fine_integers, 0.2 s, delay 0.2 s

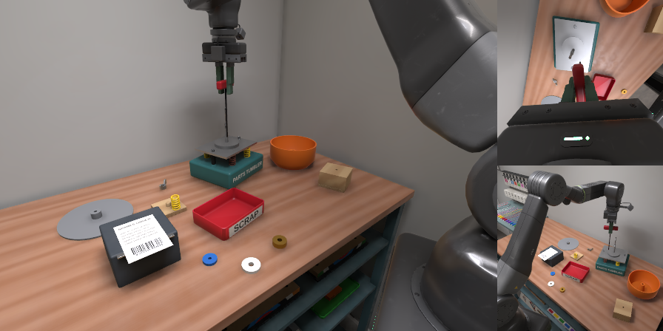R 666 -256 284, 0 0 -100, -98 -19 0, 16. Base. Camera 183 348 402, 50 -76 -42, -83 -56 0
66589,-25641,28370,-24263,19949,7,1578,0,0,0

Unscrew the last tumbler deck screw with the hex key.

67904,-23592,27607,-14050,28086,-78,25,-4,6,0
